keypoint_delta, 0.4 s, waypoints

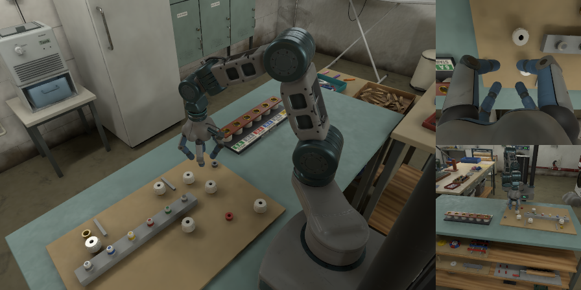R -83 649 734, 0 100 1, -100 0 0, 51, tips 0 -35 157, 35 0 158, 0 35 157, -35 0 158. Base. Camera 771, -3 64 77, 100 4 0

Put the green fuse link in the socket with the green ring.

R415502363504500498495500498t500501500i500500500m500500500r500500500 B500500500
